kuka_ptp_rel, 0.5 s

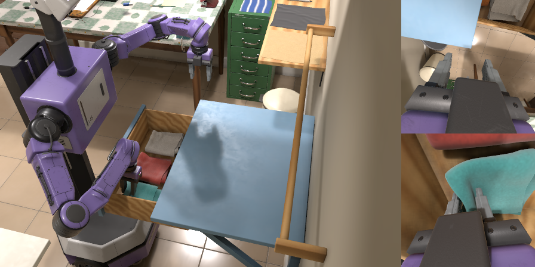R joints 56 49 89 135 -82 -116 36, 266 -141 655, -9 -13 -99, 100 -1 -9, 30. L joints 88 64 113 110 -28 -142 11, 459 288 931, 0 0 -100, -100 2 0, 61. Torso joints 600. Base. Camera 808 -971 1865, -20 69 -70, 97 25 -3

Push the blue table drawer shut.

R: PTP_REL {A1 0.67, A2 -0.75, A3 1.46, A4 -3.95, A5 11.76, A6 -0.77, A7 -3.39}
L: PTP_REL {A1 0.28, A2 -0.05, A3 -0.11, A4 -0.15, A5 0.31, A6 -0.22, A7 0.13}
SET_torso({t1 -1.5})
